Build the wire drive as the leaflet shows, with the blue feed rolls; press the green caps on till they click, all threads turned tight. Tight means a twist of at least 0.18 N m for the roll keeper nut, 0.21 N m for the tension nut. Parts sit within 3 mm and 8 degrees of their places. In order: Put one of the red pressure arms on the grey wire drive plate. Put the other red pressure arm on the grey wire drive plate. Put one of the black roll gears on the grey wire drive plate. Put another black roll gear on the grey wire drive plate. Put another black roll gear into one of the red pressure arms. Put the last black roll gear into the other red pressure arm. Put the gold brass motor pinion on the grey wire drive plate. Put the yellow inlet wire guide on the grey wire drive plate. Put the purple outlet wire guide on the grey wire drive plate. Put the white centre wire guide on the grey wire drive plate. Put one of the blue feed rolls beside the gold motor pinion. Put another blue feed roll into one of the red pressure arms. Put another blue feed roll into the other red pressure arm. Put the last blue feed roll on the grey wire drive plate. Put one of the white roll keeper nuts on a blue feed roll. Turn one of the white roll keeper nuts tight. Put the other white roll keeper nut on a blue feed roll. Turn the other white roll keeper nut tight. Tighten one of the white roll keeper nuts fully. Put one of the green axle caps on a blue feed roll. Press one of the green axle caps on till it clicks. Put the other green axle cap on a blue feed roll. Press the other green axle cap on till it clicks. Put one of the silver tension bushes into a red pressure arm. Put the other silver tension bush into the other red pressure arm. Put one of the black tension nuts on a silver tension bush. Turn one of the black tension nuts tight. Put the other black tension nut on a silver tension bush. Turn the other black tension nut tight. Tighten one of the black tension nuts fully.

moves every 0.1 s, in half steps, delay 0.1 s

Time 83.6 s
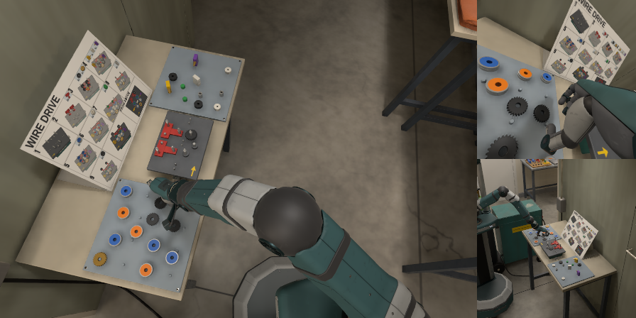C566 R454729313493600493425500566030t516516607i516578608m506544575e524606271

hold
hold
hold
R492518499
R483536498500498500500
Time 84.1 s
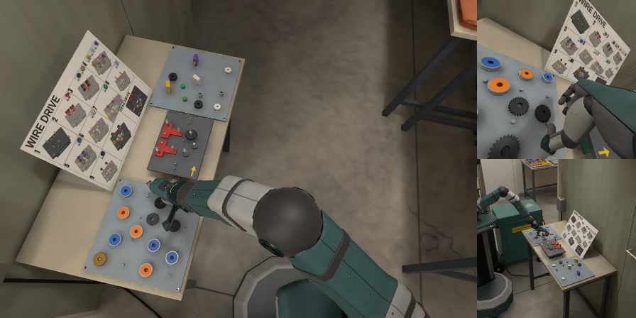C566 R453730312493600493425499566030t516516607i516578608m506544575e524606271

R480542498
R483536498500498500500
R488528497
R492520499
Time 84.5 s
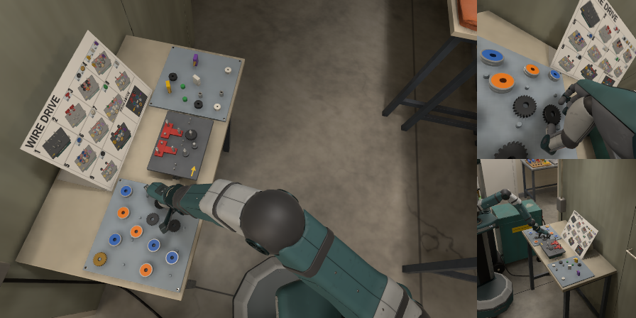C566 R450738312494600492424500565030t516516607i516578608m506544575e520613272

R497510500
hold
hold
R500500500t500505500i500495500
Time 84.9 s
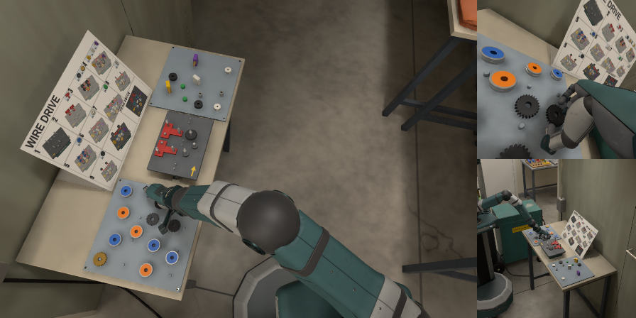C566 R449740312493599492424500565030t516516607i516578608m506544575e519616272

hold
Ri501495500
Rt501503500i501495500
Ri501495500
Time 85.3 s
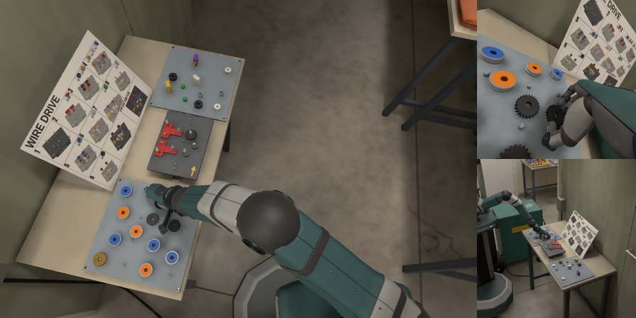C566 R449740312493599492424500565023t516520607i517573608m506544575e519616272

Rt500502499i500495500
Rt500499499i500499499m500500499
Rt500501499i500498499m500500497
hold
Rt500503499i501496499m500500497
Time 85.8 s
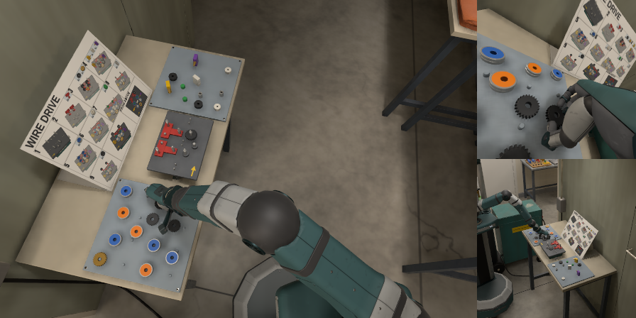C566 R449740312493599492424500565021t517521606i517570607m506544574e519616272

Rt500503499m500500497
Rt500504499i501495499m500500497
Rm500500497
R500498500m500500497
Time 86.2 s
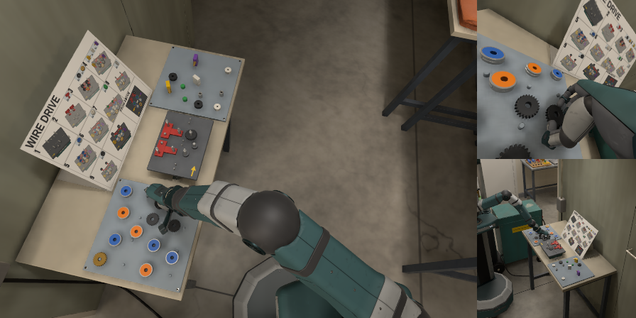C566 R449740312493599492424500565020t517522607i517570608m506544569e519616272

R500484500
R501466504m500500497
R511452520500504500500
R520448538500508500500m500500497
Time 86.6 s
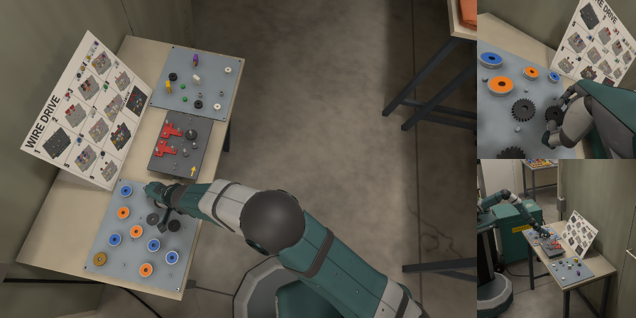C566 R449735312493599493424500565020t517522607i517570608m506544566e520613272

R528448554500510500500
R532448566500512500500
R536452574500514500500m500501499
R538456577500514500500
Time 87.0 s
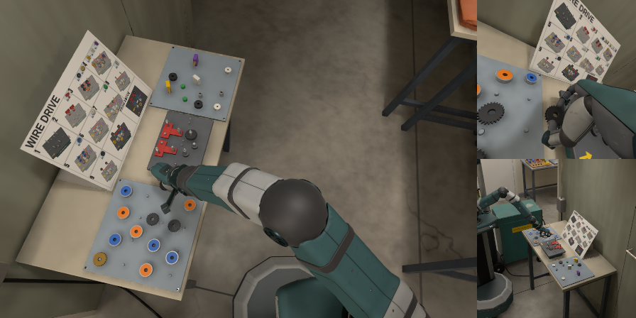C566 R455724325492599493430500572020t517522607i517570608m506544564e526606274

R538460577500514500500
R538466574500514500500
R536474568500512500500
R532484559500510500500
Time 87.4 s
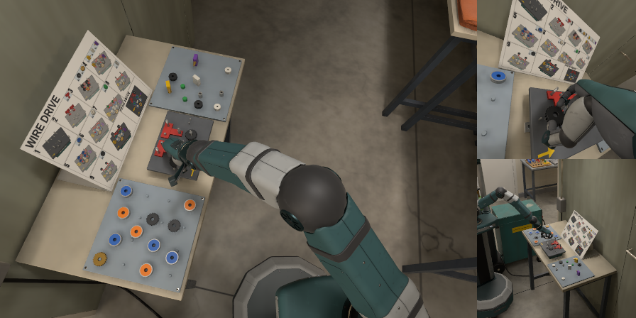C566 R462717339492599494437500578020t517522607i517570608m506545563e533603279

R524496547500508500500
R519506533500506500500
R511506520
hold
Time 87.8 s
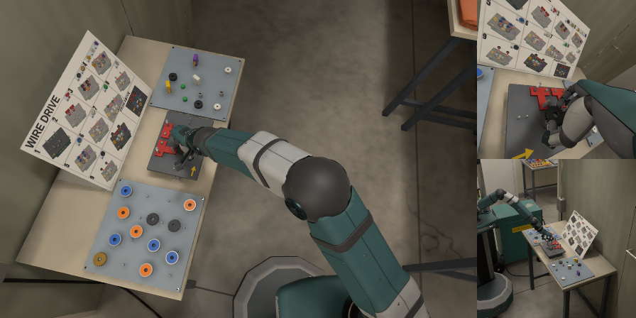C566 R467716350492599494443500582020t517522607i517570608m506545563e536605283

hold
hold
R501500502498506504500
R503500500494518512500
R503500500492524519500
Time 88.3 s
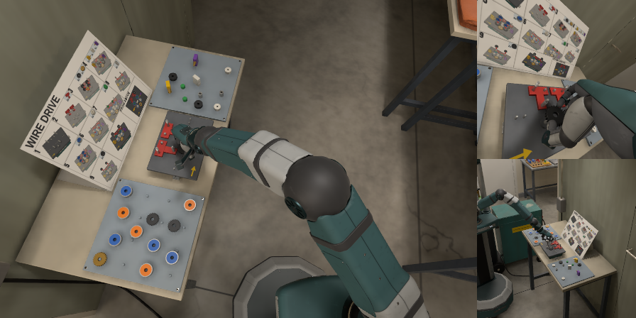C566 R467716350491599494443500582020t517522607i517570608m506545563e536605283

R504500502492526519500
R504500502491526520500
R503500500491526520500
R503502500494520515500
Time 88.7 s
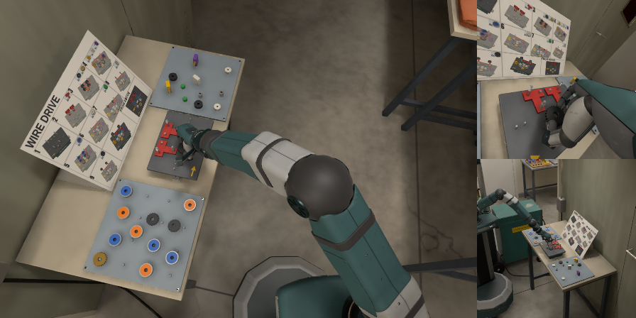C566 R467716351475596491462498592020t517522607i517570608m506545563e537604283

R503508500
R501510502500502503500
R501510502
R500510500
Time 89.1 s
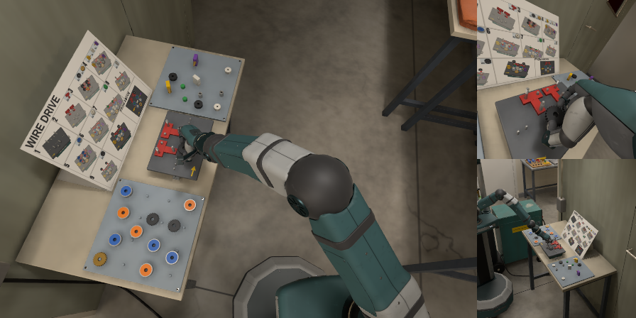C566 R467717351467594491470499596020t517522607i517570608m506545563e537605284

R500510500
R500510500
R502510499i500494497
R502510499
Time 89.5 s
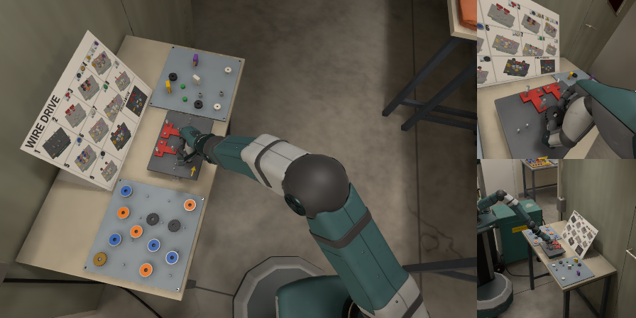C566 R467720351467594491470499596020t517522607i517570608m506545563e536606285

R500510500
R501510502
R501510502
R500510500
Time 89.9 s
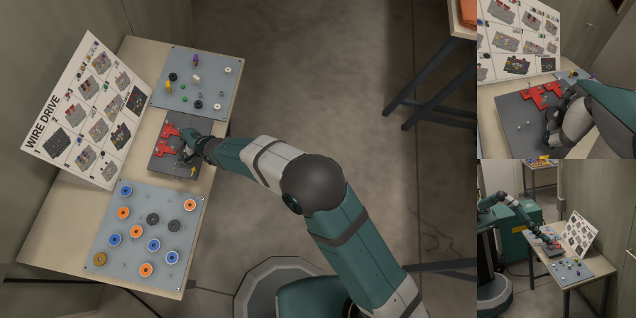C566 R467722351467594491470499596020t517522607i517570608m506545563e535608285

R500510500
R500512500
R502512499
R502508499
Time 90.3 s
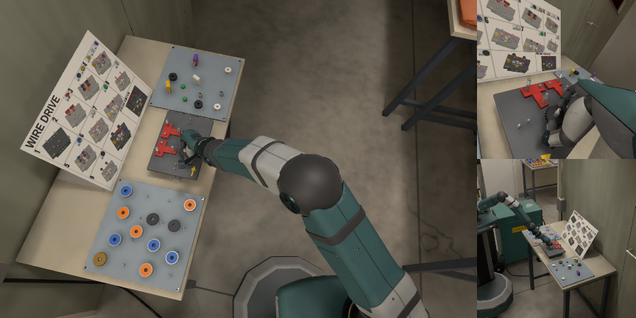C566 R467724351467594491470499596020t517522607i517570608m506545563e535610286

hold
hold
Rt499501500i500497499
Rt500500501i500499500
Rt500498500i500502500
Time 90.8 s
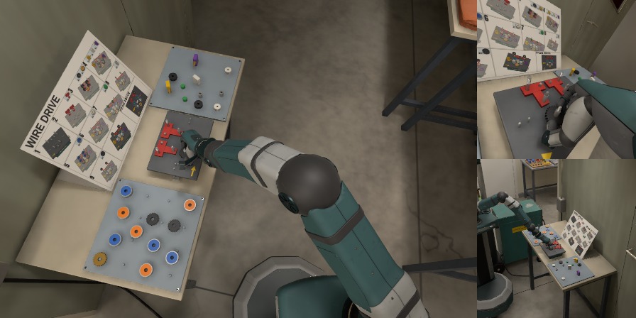C566 R467725351467594491470499596020t517522607i517570608m506545563e534610286

Rt499495500i499505500
Rt498495500
Rt500498500m500500501
Ri500502500m500499505
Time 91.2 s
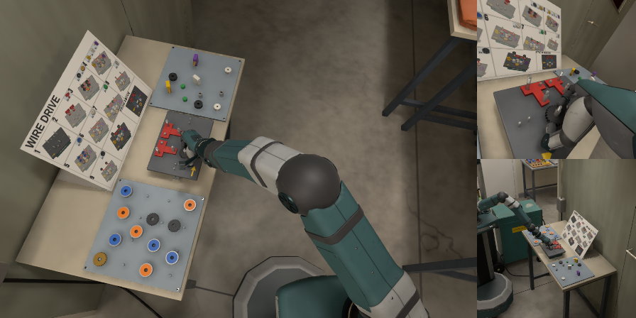C566 R467726351467594491470499596027t516517607i516575608m506545563e534610286

Rt500501500i500501500m500500506
Rm500500506
Rm500500506
Rm500499505
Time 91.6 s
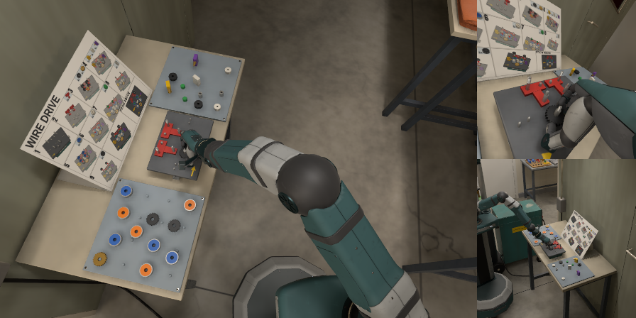C566 R467725351467594491470499596027t516518607i516576608m506545570e534610286

hold
hold
R500482500t500498500i500502500m500500501
R499464493500498497500
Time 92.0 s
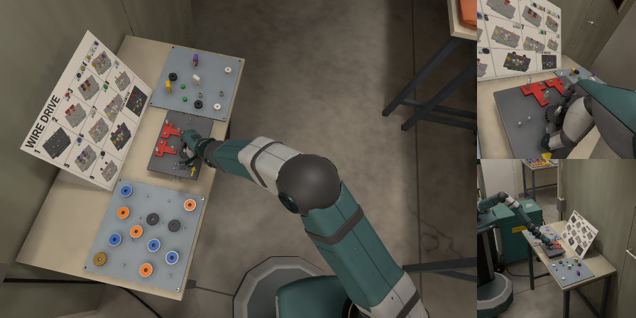C566 R467725351467594491470499596026t516518607i516576608m506544574e534610286

R502456473500494497500
R500458452500492497500
R497474428500488497500
R496490414502484496500
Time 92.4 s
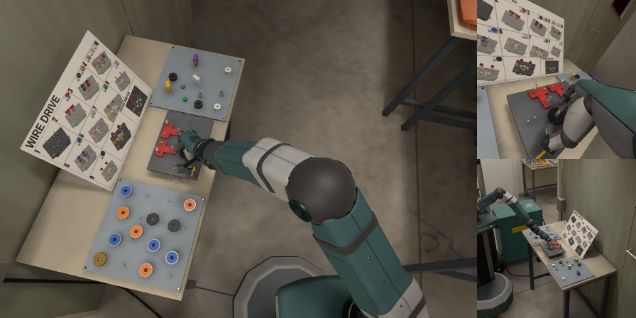C566 R468716343469594490466499594029t516516607i516578608m506544574e537603282

R495506407501482494500
R497514406501482494500
R497522406501482494500
R495526407500482497500
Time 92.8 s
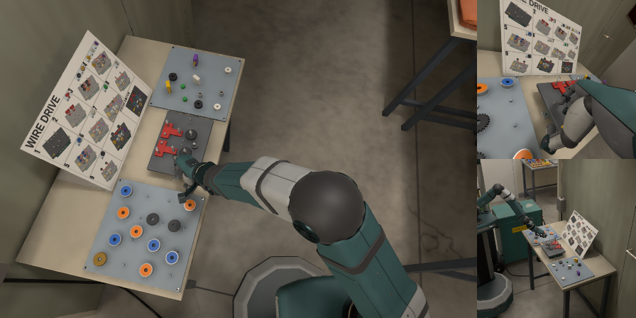C566 R468717326473596488455499589029t516516607i516578608m506544574e536597274

R493530408500482497500
R494530415502482496500
R496530424502484496500
R497530436500486497500
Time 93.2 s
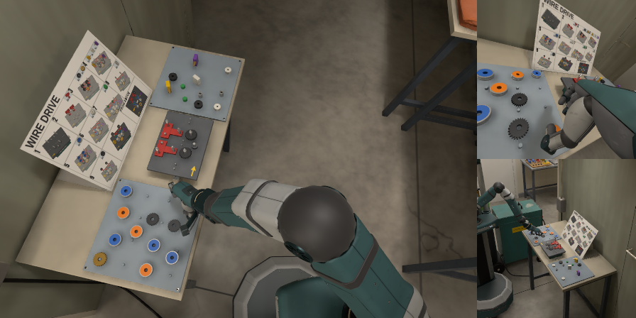C566 R467724304478596486442499581029t516516607i516578608m506544574e532596268

R496526450500488497500
R496522463500492497500
R498514478499496498500
hold
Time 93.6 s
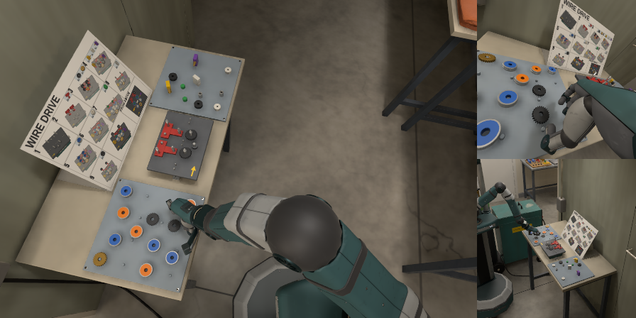C566 R467730295481597484435500576029t516516607i516578608m506544574e528598266

hold
hold
R489516496502496499500
R479532493503490498500
R476536496505490496500
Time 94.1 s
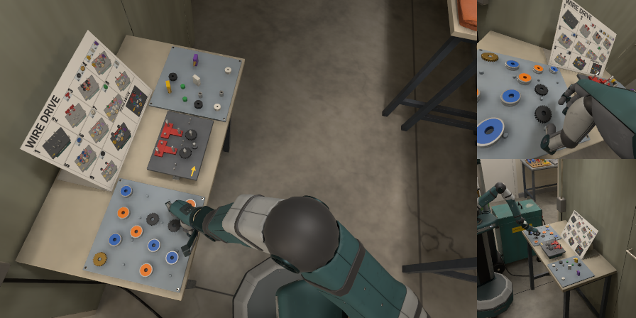C566 R466731294482597484434500575029t516516607i516578608m506544574e526600265

R479532496503492498500
R485526494503492498500
R489518496
R494510499
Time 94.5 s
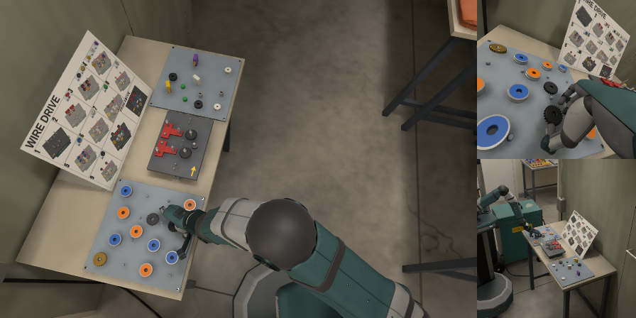C566 R462738293485598485430500571029t516516607i516578608m506544574e521606266

R500504500500500500500
hold
Rt500503499i500495500
Rt500504499
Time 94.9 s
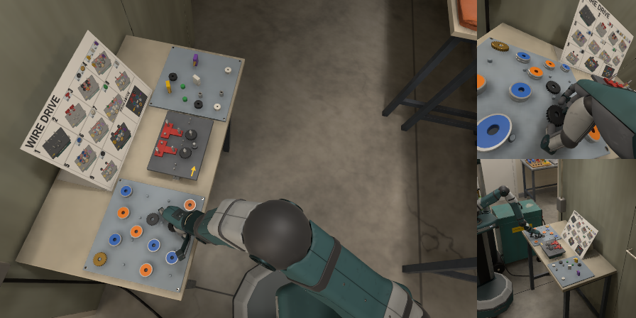C566 R461740293486598486429500570029t516516607i516577608m506544574e520608266

Rt501506500i501495500
Ri501495500
Ri501495500
Rt500502500i500498500
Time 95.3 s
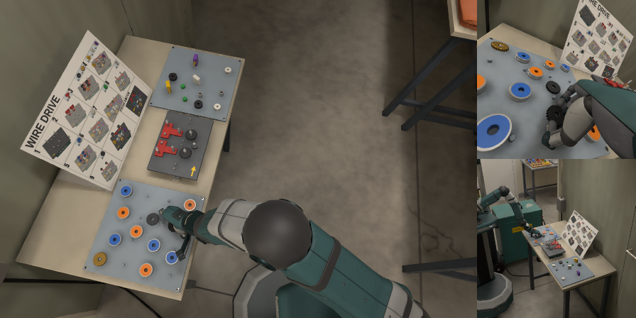C566 R461740293486598486429500570021t517522607i517571608m506544574e520608266

Rt499499499i500499499
Rt499501498i500497498m500500497
Rt500501499
Rt500503499i500496499m500500497
Ri501495499m500500497
R500500500t500503499m500500497
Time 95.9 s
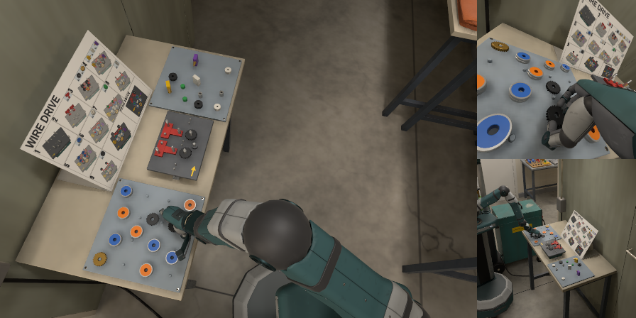C566 R461740293486598486429500570020t517522606i517570607m506544571e520608266

Rt500503499m500500497
R500498500m500500497
R500482503
R499464508m500500497
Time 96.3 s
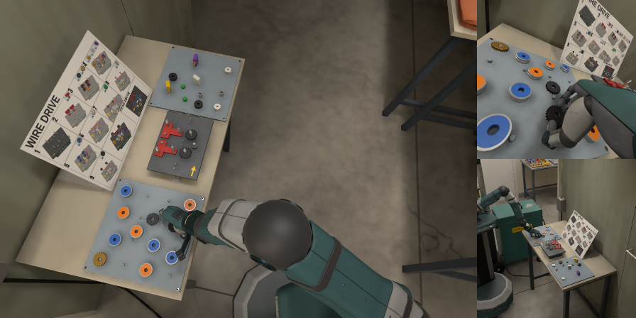C566 R461740293486598486429500570020t517522607i517570608m506544568e520607266

R500452526500504500500
R497448548500508500500m500500497
R496450569500512500500
R497456584500514500500
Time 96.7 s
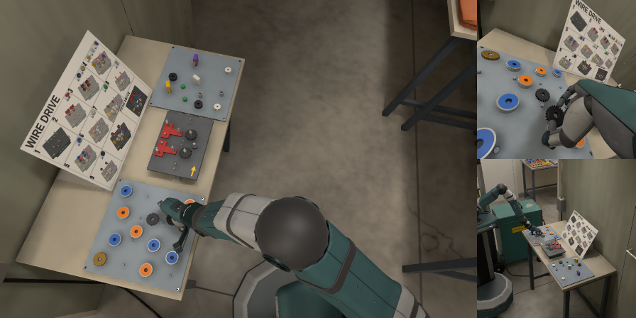C566 R460730298485598486431500572020t517522607i517570608m506544565e525601266

R495460591500514500500m500501499
R495466593500514500500
R497470597500512500500
R497474597500512500500
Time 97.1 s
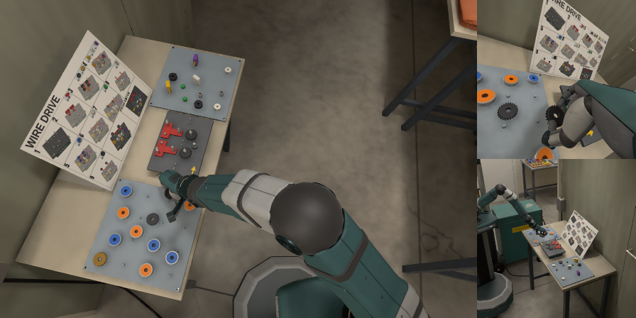C566 R459722315484598487438500578020t517522607i517570608m506544563e530600272

R499476595500512500500
R499480592501512502500
R497484584501510502500
R499490572501508502500
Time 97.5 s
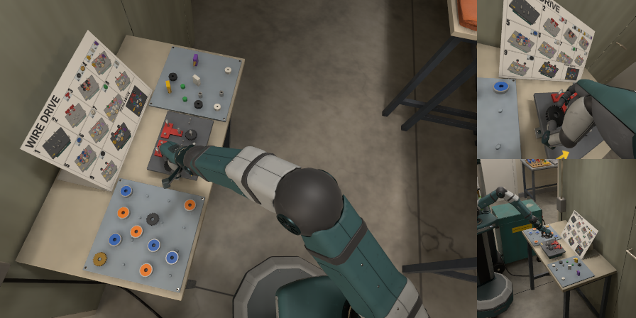C566 R458717338483598489447500585020t517522607i517570608m506545563e532604278

R502496560501506502500
R500500546500504500500
R500500526
R502500509
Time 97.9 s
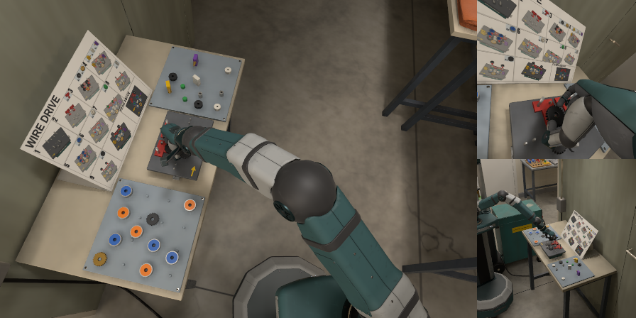C566 R457715351483598490451500587020t517522607i517570608m506545563e532610284

R503498500501500502500
hold
hold
hold
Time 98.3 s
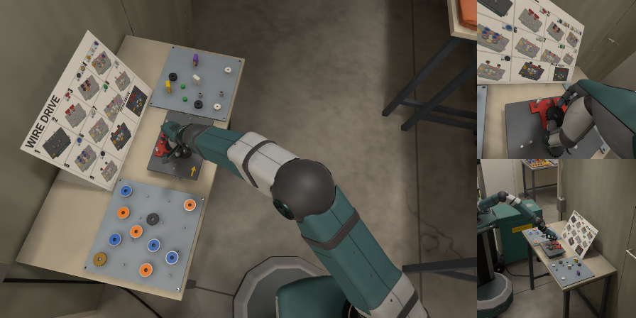C566 R457716352482598490451500587020t517522607i517570608m506545563e532610284

R500500503498506504500
R501502504498510507500
R502506503499506506500
R501510502
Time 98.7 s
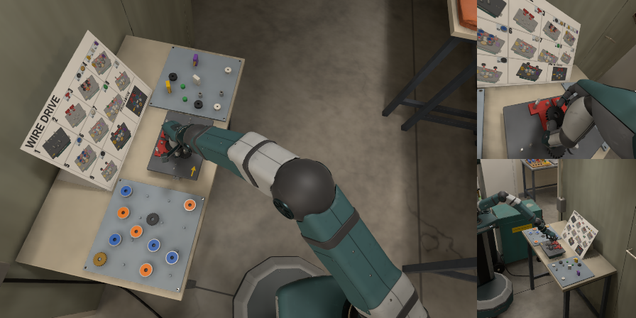C566 R457716353479597490455500589020t517522607i517570608m506545563e532610284

R500512500
R500510500
R502510499
R502510499
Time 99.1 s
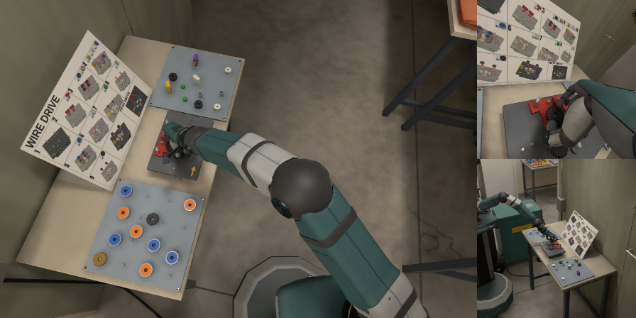C566 R457718353478597490455499590020t517522607i517570608m506545563e532612285

R500510500
R500508500
R500508500
R500510500
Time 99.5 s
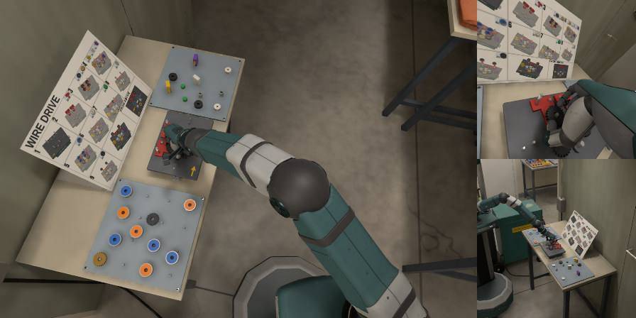C566 R457721353478597490455499589020t517522607i517570608m506545563e531613285

R500510500
R500510500
R501510502
R501510502
